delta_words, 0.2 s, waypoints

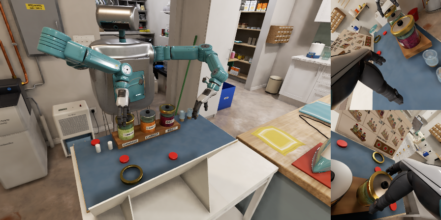R -173 434 688, 0 100 0, 2 0 -100, 96, tips 15 -11 123, 21 105 124, 3 106 126. L 211 456 804, -1 100 0, 69 1 72, 96, tips 15 13 123, 21 -106 124, 4 -107 125. Base. Camera 1480, 2 49 87, 100 -4 0

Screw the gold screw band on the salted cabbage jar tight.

R left 1 ccw 25t500499500i500501500m501500500 L right 0t500500500i500500500m501499500
